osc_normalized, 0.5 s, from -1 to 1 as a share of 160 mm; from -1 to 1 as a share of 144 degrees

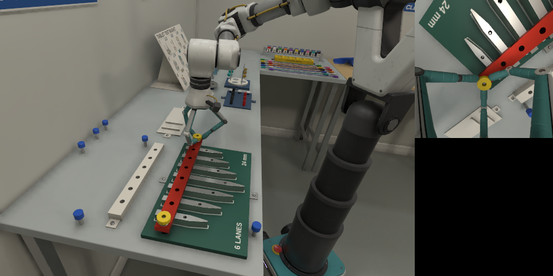R 416 -222 26, 0 0 -100, 98 -21 0, 24, tips 0 -17 165, 17 8 167, -16 9 166. Base. Camera 618 403 473, -30 -79 -54, -95 31 7

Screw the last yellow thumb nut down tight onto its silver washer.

[0.005, -0.002, 0.000, 0.002, -0.001, -0.386, 0.91, 0.000, -0.001, 0.006, -0.003, 0.010, -0.001, 0.004, -0.008, -0.009, 0.000, 0.000, 0.000]
